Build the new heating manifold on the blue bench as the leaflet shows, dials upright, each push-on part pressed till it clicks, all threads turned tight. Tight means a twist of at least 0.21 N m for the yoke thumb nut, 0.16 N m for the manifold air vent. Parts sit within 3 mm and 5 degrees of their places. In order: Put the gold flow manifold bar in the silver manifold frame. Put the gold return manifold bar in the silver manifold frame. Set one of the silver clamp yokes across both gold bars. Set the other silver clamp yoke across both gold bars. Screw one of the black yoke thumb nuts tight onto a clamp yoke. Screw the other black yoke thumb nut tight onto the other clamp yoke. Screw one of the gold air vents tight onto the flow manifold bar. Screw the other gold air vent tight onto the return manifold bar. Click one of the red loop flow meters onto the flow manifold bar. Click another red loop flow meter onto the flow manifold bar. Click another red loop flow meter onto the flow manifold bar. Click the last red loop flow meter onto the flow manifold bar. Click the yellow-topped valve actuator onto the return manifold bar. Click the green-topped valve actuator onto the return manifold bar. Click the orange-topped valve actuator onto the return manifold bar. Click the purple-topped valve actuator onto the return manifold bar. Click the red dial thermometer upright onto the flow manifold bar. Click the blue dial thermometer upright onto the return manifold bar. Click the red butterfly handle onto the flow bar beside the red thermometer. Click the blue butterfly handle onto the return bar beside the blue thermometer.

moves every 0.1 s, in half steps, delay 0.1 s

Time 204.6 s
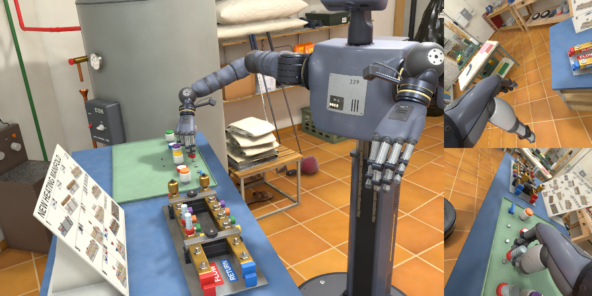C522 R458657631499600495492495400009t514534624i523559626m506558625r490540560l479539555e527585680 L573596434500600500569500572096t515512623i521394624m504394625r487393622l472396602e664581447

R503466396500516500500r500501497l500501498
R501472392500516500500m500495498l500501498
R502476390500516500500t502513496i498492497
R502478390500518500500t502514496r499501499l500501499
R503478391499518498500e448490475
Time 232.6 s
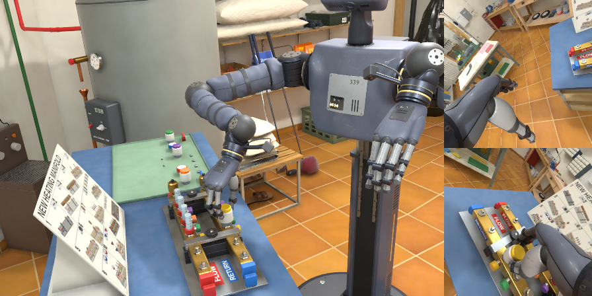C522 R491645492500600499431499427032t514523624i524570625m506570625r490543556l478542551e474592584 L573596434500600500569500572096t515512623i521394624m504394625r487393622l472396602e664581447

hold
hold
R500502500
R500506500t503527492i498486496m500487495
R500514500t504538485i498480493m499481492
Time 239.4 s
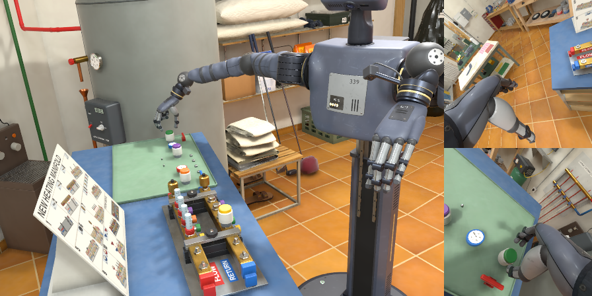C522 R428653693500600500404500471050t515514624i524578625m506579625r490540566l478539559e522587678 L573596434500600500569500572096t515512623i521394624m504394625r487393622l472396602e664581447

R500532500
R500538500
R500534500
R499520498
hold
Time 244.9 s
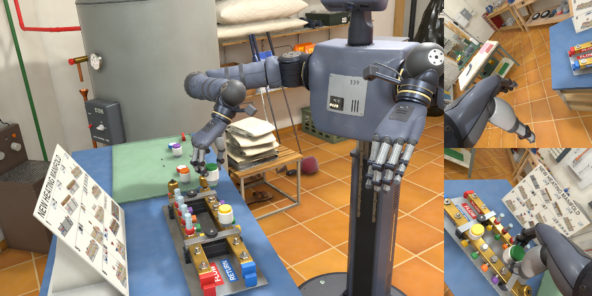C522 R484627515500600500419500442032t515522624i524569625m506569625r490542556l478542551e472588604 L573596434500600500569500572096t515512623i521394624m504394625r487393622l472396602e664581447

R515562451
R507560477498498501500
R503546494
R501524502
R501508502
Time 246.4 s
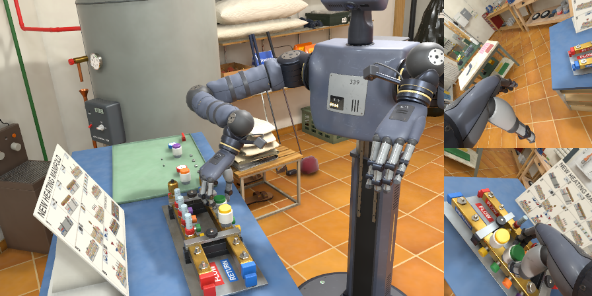C522 R487645504500600500420500440032t515522624i524569625m506569625r490542556l478542551e474597593 L573596434500600500569500572096t515512623i521394624m504394625r487393622l472396602e664581447

hold
hold
hold
R500502500t501522494i499489497m500490496r500501500
R500506500t503534488i498483495m500484493l501499501
R500514500t504540484i497480494m499481492
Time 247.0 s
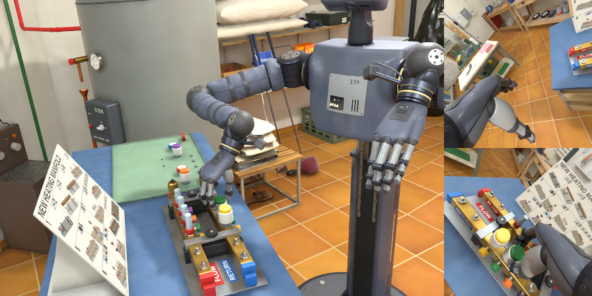C522 R487645504500600499420500440032t515522624i524569625m506569625r490543556l478542551e474597593 L573596434500600500569500572096t515512623i521394624m504394625r487393622l472396602e664581447

R500522500502500499500t504540483i497480494m499481492
R498530501
R498538501l500501499
R498540501
R498540501
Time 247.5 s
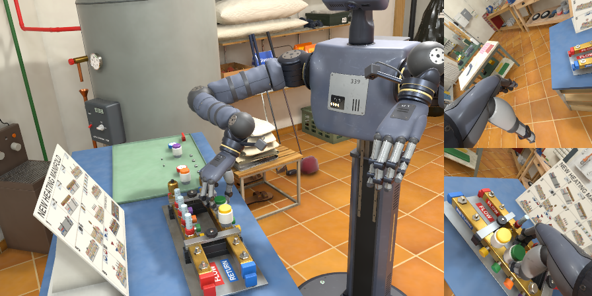C522 R488646503500600498420499440030t514523624i524568625m505568624r490543556l478542551e474598593 L574595434500600500569500572096t515512623i521394624m504394625r487393622l472396602e664581447

hold
R498536501
R498524501
R498512501
R498504501
R499496503
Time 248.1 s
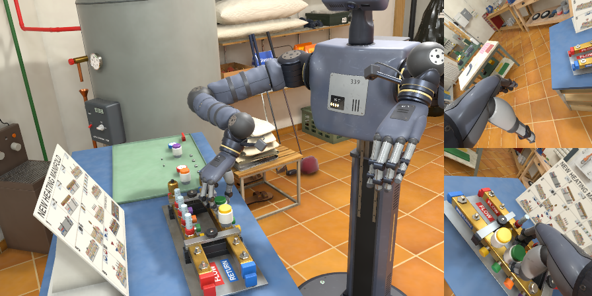C522 R488646503500600499420500440030t514523624i524568625m505568624r490543556l478542551e474598593 L574596434500600500569500572096t515512623i521394624m504394625r487393622l472396602e664581447

R499494503
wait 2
R498498501t503531490i497485496m500486495
R498500501t501511498i499495499m500495499
Rt500499500i500501500m500501500
R498498501t500498500i500502500m500502500
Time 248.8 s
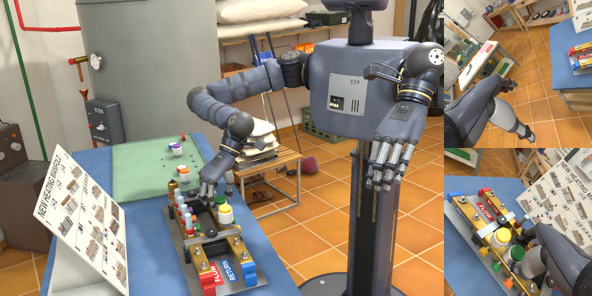C522 R487646504500600500420500440032t514522624i524569625m505568625r490543556l478542551e474598593 L574596433500600500569500572096t515512623i521394624m504394625r487393622l472396602e664581447

R499480503t500498500i500503500m500503500
R499460505t500497500i500504500m500504500
R490446527t500493500i500508500m500508500r500498503l500498503e490466529
R482446552500496500500t501494500m501507500r500499503l501497505
R470462576t501497500r500498507l501498506
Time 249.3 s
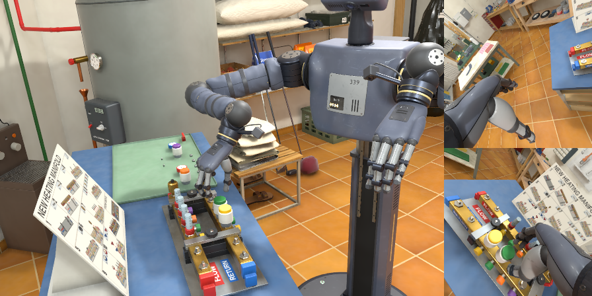C522 R485636509500600500421500439048t514514624i524577626m505577625r490542558l478540553e472592600 L573596433500600500570500572096t515512623i521394624m504394625r487393622l472396602e664581447

R465482590500494500500i499501500
R463498594500494500500t500501500r500500504l500500504
R463508594500494500500r500500502l500500502
R463512594502494499500r500500502
R463514594502494499500l500500501
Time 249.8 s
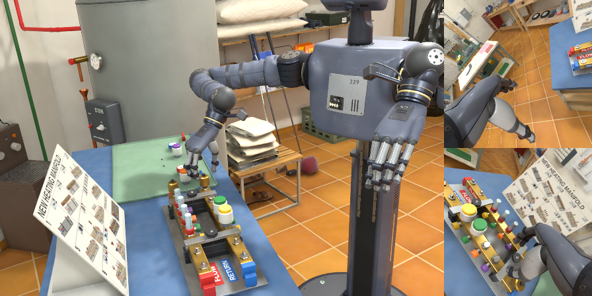C522 R476634532500600500423500436049t515515624i524578626m506579625r490541564l478539559e475589624 L573596434500600500570500572096t515512623i521394624m504394625r487393622l472396602e664581447

R463514594500494500500
R464514596500494500500
R463514594500494500500
R463514594500496500500
R462514592500496500500r500499501
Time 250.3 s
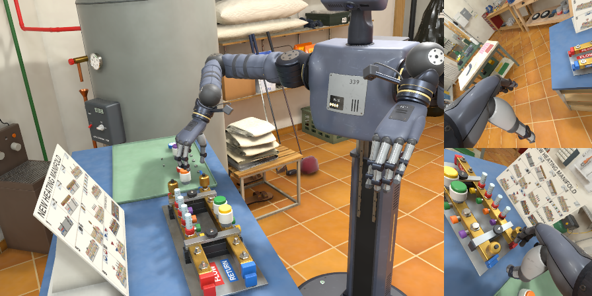C522 R466638558500600500427500431049t515515624i524578626m506579625r490541565l478539559e489581653 L573596434500600500569500572096t515512623i521394624m504394625r487393622l472396602e664581447

R462516590500494500500
R465522586500494500500e557476552
R469526581500496500500e548482539
R472534570500496500500
R477544560
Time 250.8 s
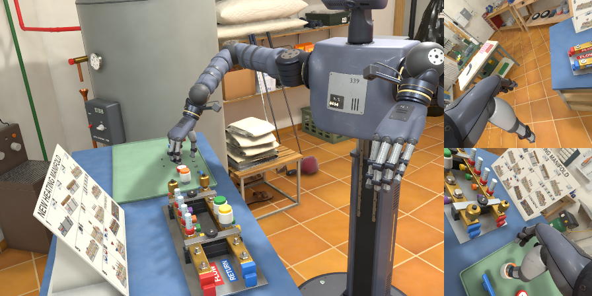C522 R457644581500600500430500428049t515515624i524578626m506579625r490540566l478539559e504573668 L573596434500600500569500572096t515512623i521394624m504394625r487393622l472396602e664581447

R485542537500498500500
R493536516
R499522505
hold
hold
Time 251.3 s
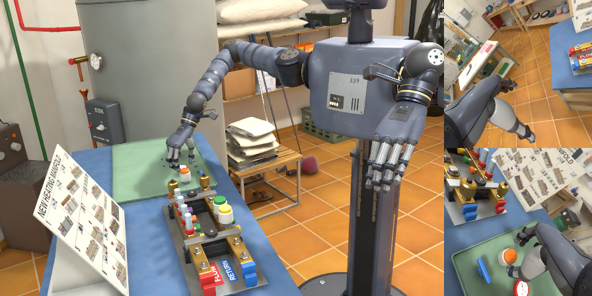C522 R454653588500600500432500427049t515515624i524578626m506579625r490540566l478539559e506571670 L573596434500600500569500572096t515512623i521394624m504394625r487393622l472396602e664580447

R502500499
hold
R499502498
R499516498
R500530500
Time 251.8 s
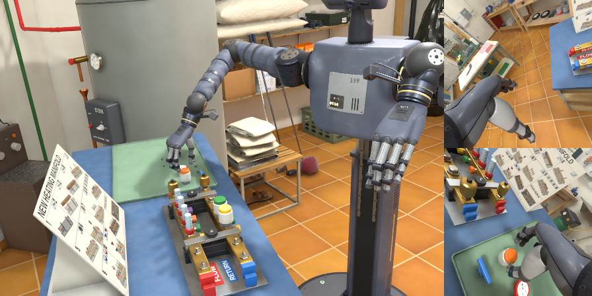C522 R454653588500600500431500427049t515515624i524578626m506579625r490540566l478539559e506571669 L573596434500600500569500572096t515512623i521394624m504394625r487393622l472396602e664580447

R500536500
R500534500
R500520500
hold
R502500499
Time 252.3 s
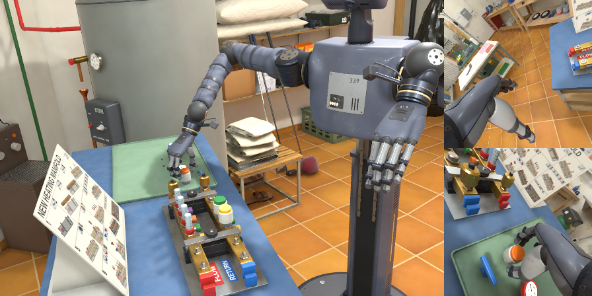C522 R454661588500600500431500427049t515515624i524578626m506579625r490540566l478539559e503573667 L573596434500600500569500572096t515512623i521394624m504394625r487393622l472396602e664580447

hold
hold
Rt500504501i500495500m500497501
R498500501t500505501m500496501
Rt500505500i500495500m500495500
Rt500505500i500494500m500494500
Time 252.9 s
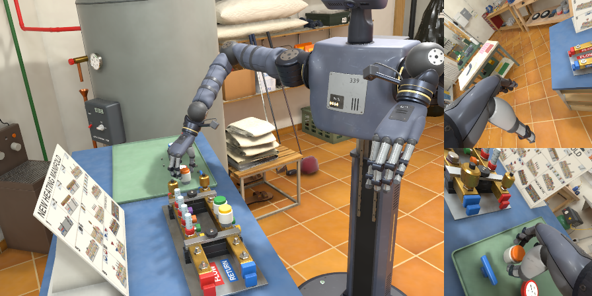C522 R454661588500600500431500427043t515517625i524575626m506576626r490540566l478539559e503573667 L573596434500600500569500572096t515512623i521394624m504394625r487393622l472396602e664580447

Rt500506500i500494500m500494500
Rt500505500i500494500m500495500
Rt500500499i500499500m500494500
Rt500507498i500496499m500497499r500500499
Rt501515497i499493498m500495498r500500497l501500498
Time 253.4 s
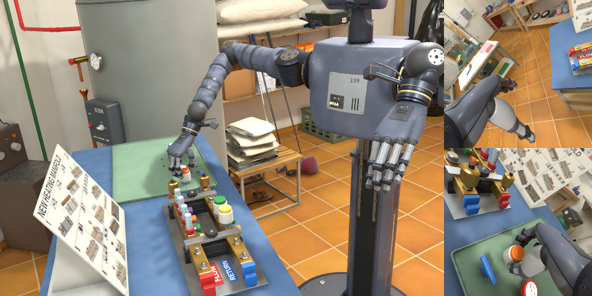C522 R454661588500600500431500427034t515520625i524570626m506569626r490540566l478539559e503573667 L573596434500600500569500572096t515512623i521394624m504394625r487393622l472396602e664580447

Rt501519496i499493498m500495497
R500496500t501514497i499494498m500495498r500500497l501500497
R500480500r500500497
R502458499r500500497l501500498
R505434492r500500497l500500498
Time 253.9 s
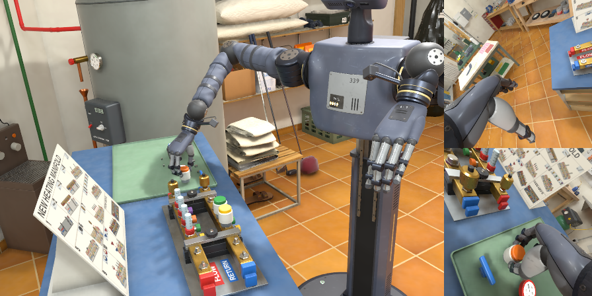C522 R454657588500600500432500427032t515523624i524569625m506570625r490540562l479540556e505572668 L573596434500600500569500572096t515512623i521394624m504394625r487393622l472396602e664580447

R507418484t501514497i499493499r500500497l500500498
R515416466t502515497i499492499m500493498l500500498
R523422445t502517496i499491498m500492497r500501497l500501498
R531436426t502518496i499490498l500501498
R534452417l500501498
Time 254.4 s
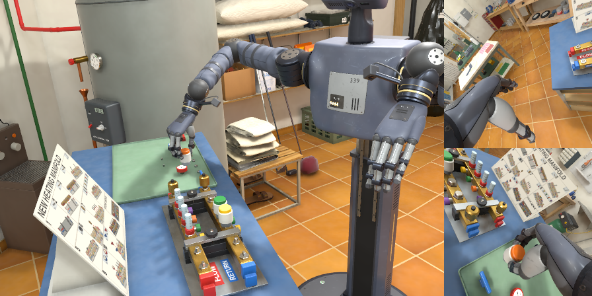C522 R458637579500600500431500427032t515523624i524569626m506569625r490540558l479540553e506571669 L573596434500600500569500572096t515512623i521394624m504394625r487393622l472396602e664580447

R535466410r499501499
R537476406
R539482405
R540484407r500502499l500501499
R540484407e437526409
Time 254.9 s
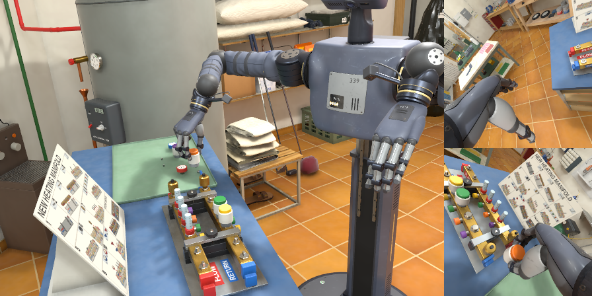C522 R469629551500600500431500427032t515523624i524569626m506569625r490541556l478541551e487580651 L573596434500600500569500572096t515512623i521394624m504394625r487393622l472396602e664580447

R539484405e442522402
R539486405e448518393
R538494408e458516390
R536508411
R535524419
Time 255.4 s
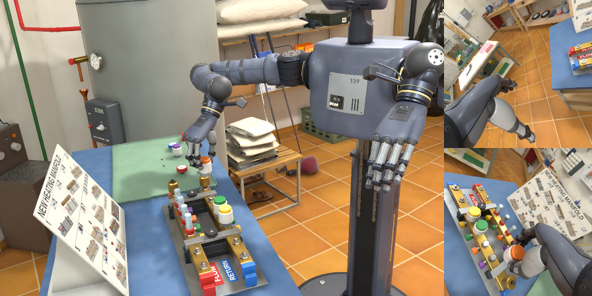C522 R478627528500600500431500427032t515523624i524569626m506569625r490543556l478542551e476584628 L573596434500600500569500572096t515512623i521394624m504394625r487393622l472396602e664581447

R528544437
R518560459
R509558481
R504544495
R501524502
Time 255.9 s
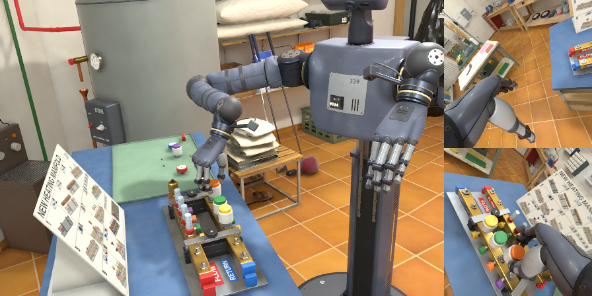C522 R484640516500600500431500427032t515523624i524569626m506569625r490543556l478542551e473592611 L573596433500600500569500572096t515512623i521394624m504394625r487393622l472396602e664581447

R500506500
hold
hold
R501502502497500499500
R501506502494500497500
R501508502
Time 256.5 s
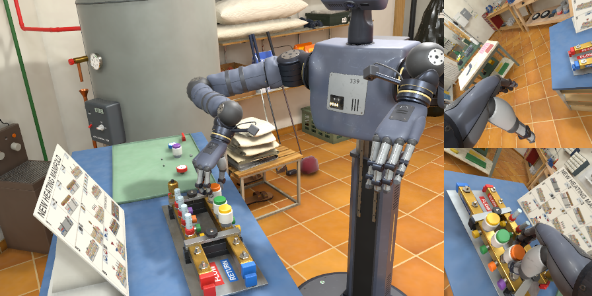C522 R484642516500600499431500427032t515523624i524569626m506569625r490543556l478542551e473594611 L573596433500600500569500572096t515512623i521394624m504394625r487393622l472396602e664581447

R501510502
R500512500
R500512500
R500508500
hold
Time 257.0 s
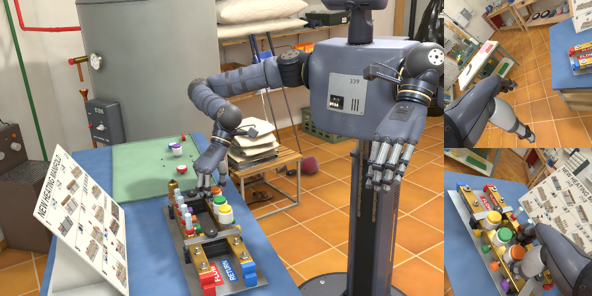C522 R484645516502600497432499427032t515523624i524569626m506569625r490543556l478542551e474595612 L573596433500600500569500572096t515512623i521394624m504394625r487393622l472396602e664581447

hold
hold
R500502500t503528491i498485495m500488495r500500501l501500501
R500506500t505539485i497479493m499482493
R500512500t505540484
R500520500t505540483i497479493m499482493r500500499
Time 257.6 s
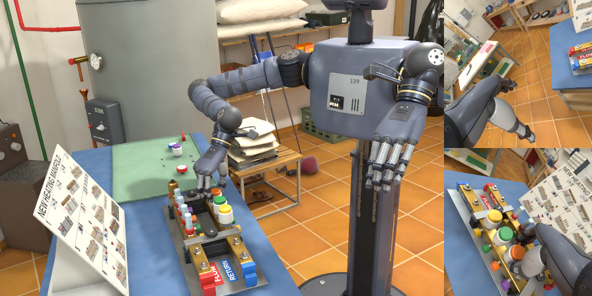C522 R484646516502600497432499427031t515523624i524568625m506569625r490543557l478542551e474596612 L573596434500600500569500572096t515512623i521394624m504394625r487393622l472396602e664581447

R500528500m500482493
R498536501l500500499
R498538501e502506499
R498536501
hold
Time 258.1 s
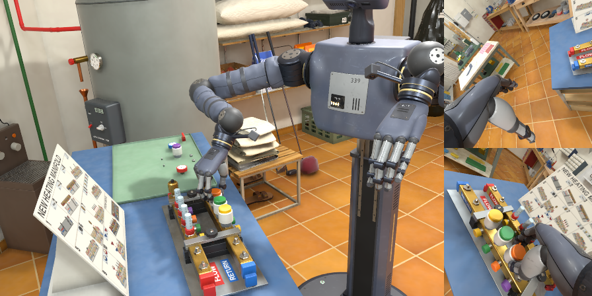C522 R484647516501600495431497427030t515524624i524568625m505568624r490543556l478542551e474596613 L574595434500600500570500572096t515512623i521394624m504394625r487393622l472396602e664581447

hold
R498524501
R498512501
R498502501
R500494500
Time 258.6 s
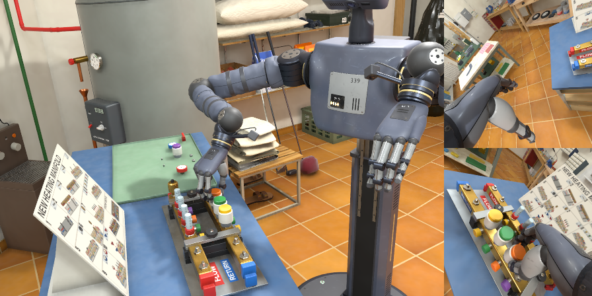C522 R484646516501600496431498427030t515523624i524568625m505568624r490542556l478542551e474595612 L574596434500600500569500572096t515512623i521394624m504394625r487393622l472396602e664581447

R500494500
R500494500
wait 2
R500496500t503532490i497485496m500486495
R500498500t501511498i499495499m500495499
Rt500499500i500501500m500501500
R500496500t500498500i500502500m500502500
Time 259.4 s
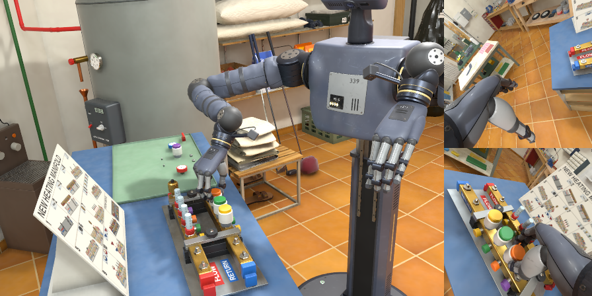C522 R484646516501600497432499427032t515522624i524569626m506569625r490542556l478542551e474595612 L573596434500600500569500572096t515512623i521394624m504394625r487393622l472396602e664581447

R501478502t500497500i500503500m500503500
R498456508t500497500i500504500m500504500
R491446536t500493500i500508500m500508500r500500503l500498504
R480446565t500495500r500499503l500499503
R471466589r500498507l501498506
